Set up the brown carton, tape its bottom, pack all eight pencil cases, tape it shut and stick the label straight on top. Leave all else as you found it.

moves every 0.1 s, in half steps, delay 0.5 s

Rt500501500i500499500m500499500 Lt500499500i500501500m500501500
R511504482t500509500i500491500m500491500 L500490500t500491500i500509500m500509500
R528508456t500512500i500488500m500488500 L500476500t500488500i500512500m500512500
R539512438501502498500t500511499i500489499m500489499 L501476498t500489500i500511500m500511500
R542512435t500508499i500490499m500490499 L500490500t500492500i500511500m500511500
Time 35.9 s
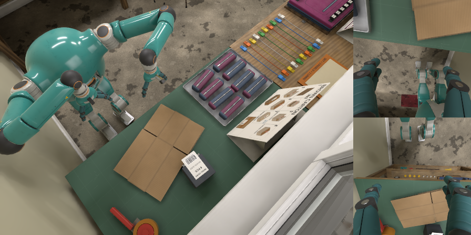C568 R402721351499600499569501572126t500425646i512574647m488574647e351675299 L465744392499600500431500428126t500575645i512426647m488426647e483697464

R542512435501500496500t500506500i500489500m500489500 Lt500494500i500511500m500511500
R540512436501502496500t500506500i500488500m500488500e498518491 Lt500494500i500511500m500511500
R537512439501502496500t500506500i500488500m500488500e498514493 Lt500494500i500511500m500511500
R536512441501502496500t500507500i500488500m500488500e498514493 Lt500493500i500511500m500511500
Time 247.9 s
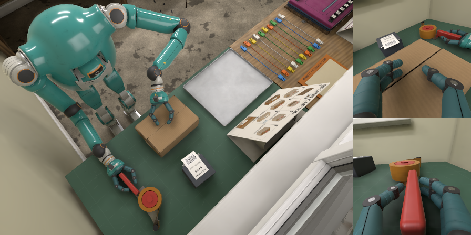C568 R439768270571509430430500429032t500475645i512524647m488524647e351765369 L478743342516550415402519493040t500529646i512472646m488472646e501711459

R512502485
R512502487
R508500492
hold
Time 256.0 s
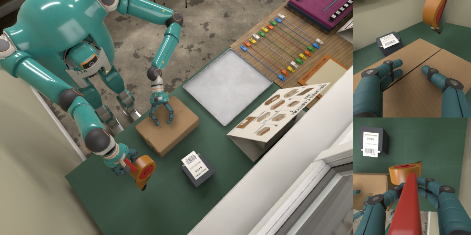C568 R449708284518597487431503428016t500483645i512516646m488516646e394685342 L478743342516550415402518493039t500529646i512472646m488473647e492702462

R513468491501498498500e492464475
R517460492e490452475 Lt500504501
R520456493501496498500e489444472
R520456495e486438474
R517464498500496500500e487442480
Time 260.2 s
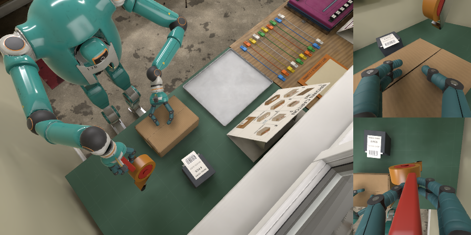C568 R448702283518597487430503428017t500483645i512516646m488517646e376678317 L477743342516550415402519493039t500529645i512472646m488471647e498708460

R451498475500504500500 L458514470t500503501 B503516509
R453496475500504500500 L458514470504504499500m500500501 B504516509
R453500475 L458514472 B504516509
R453498473500504500500 L462514471502502499500t500503502 B504516509
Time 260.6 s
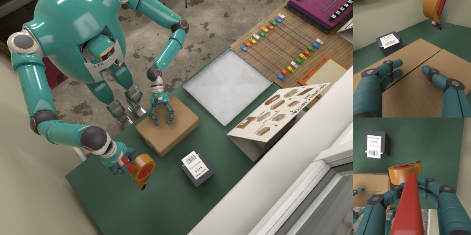C568 R448702284518597486430503428017t500483645i512516646m488517646e377680317 L477743341516549415402518493040t500530645i512472646m488472646e500711459

R455498476 L462514473502504499500e481506464 B503516509
R456498478501504498500 L465514474e483502464 B503515509
R458498479 L467514475502502501500e482506468 B503514508
R460498479500504500500 L469514477504502501500 B503513507
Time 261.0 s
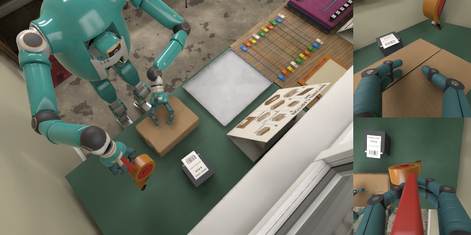C568 R448702284518597486430503428017t500483645i512516646m488517646e378681317 L477743341516550415402518493040t500529645i512472646m488472647e502713458

R464498480 L471514478504502499500t500503500 B503512507
R466498481500502500500 L473514478 B503511507
R469498484 L476514481502502499500m500501499 B502510506
R473498485501502498500 L479514484 B502510505
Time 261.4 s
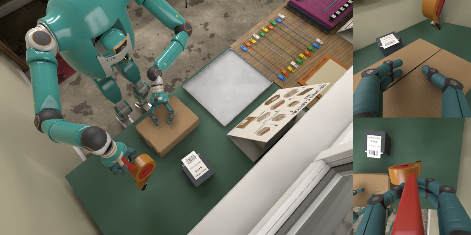C568 R448702284518597486430503428017t500483645i512516646m488517646e379682319 L477743342516549414402518493040t500529646i512472646m488472647e504714458

R476498488 L481514487 B502509504
R480498491500502500500 L485514488 B502507504
R484496492500502500500 L488514491504502499500t500502500 B501505504
R486498492 L491514494e497496489 B501504503
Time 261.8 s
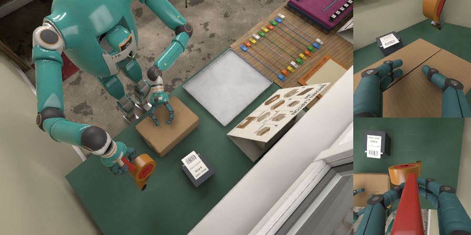C568 R448702284518597487431503428017t500483645i512516646m488517646e380682321 L477743342516550415402518492040t500529646i512472646m488472647e504715457

R489500493 L495514497e496496491 B501503501
L499514498e495500495
L500514500t500501500e497502497
Lt500501501m500500501e499502498
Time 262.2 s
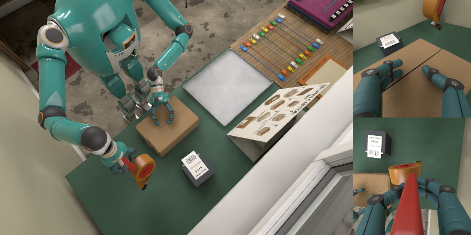C568 R449702284518597487431503428017t500483645i512516646m488517646e381682322 L477743342516549414402518492040t500530646i512472646m488472646e504716457

Lt500501501
R500496500
hold
hold
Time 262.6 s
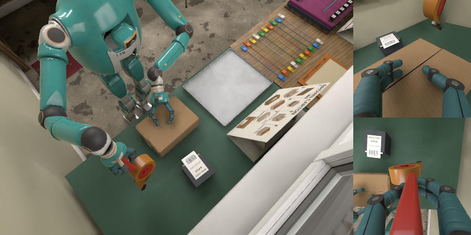C568 R448702284518597487431503428017t500483645i512516646m488517646e381682323 L477743342515550415402518493040t500530645i512472646m488472646e505716457

R473478516506498485500e445492496 L502508499500500500500
R450456532512496470500e394480495 L503514497m500501500
R446448541515496467500e384470500 L503522495502498499500
R461456546516496471500e411480508 L505528495505498497500
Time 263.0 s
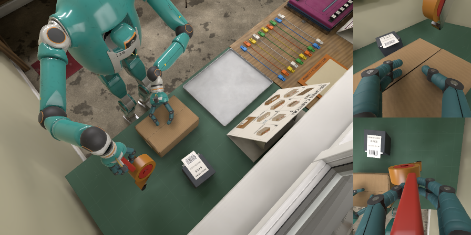C568 R448702284518597487431503428017t500483645i512516646m488517646e381682322 L477743342515550415402518493039t500529645i512472646m488471647e505716457

R494464546516498477500e455496507 L507528498
R525474548514498485500 Lm500502500
R558484555512498493500
R580486558509498498500 Lt500504501
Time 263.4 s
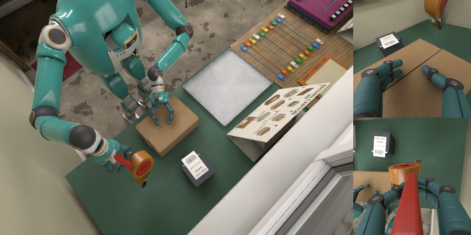C568 R443698287528596491432513427017t500483645i512516646m488517646e370680322 L477743341515549414402517493039t500529646i512472646m488472647e505716457

R589490561510498501500 Lm500503499
R592492559510498503500e574482495
R592492559508500502500e575476499
R590490559508500502500e581484505 Lt500505502m500503500
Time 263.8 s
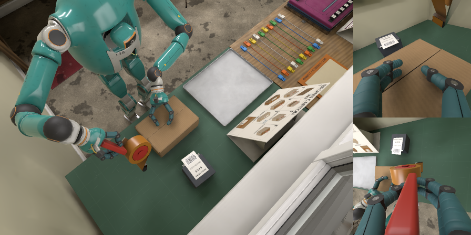C568 R441690298543590501437531429017t500483645i512516646m488517646e359679323 L477744341515549414402518493038t500527645i512472646m488471647e505716457

R589490561508500502500
R588494565508500500500 Lm500504500
R585496568
R581498569505498497500 L507528498
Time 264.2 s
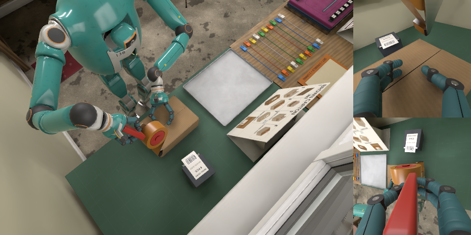C568 R459689312542591508438535430017t500483645i512516646m488517646e375677321 L477744341515549414402517493039t500528645i512472646m488471647e505716457

R578498572505498497500 Lt500505502
R575500578
R565500583
R553500589
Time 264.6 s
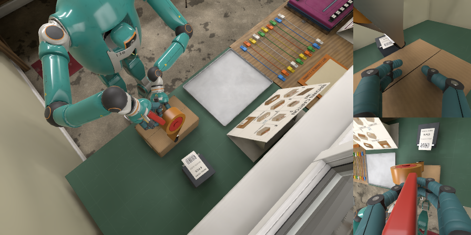C568 R478687326539591512436536432017t500483645i512516646m488517646e394675324 L477744341514549414402517493039t500528645i512472646m488471647e505716457

R539498595 Lm500504499
R529498594498500501500
R515498560
hold
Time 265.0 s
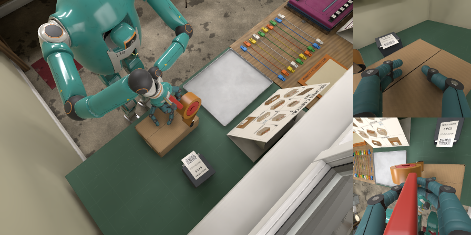C568 R495687342539591515437538432017t500483645i512516646m488517646e410674330 L477744341514549414402517493039t500528645i512472646m488472647e505716457

hold
hold
hold
hold
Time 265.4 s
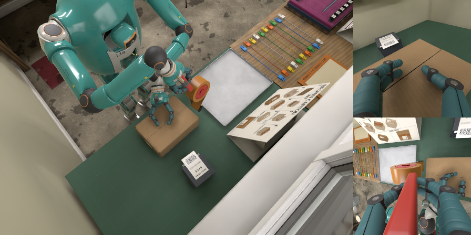C568 R504687363539591514437537432017t500483645i512516646m488517646e422674337 L477744341514549414402517493039t500528645i512472646m488472647e505716457

R502498494
R504500493 Lm500502499
Lt500506501
hold
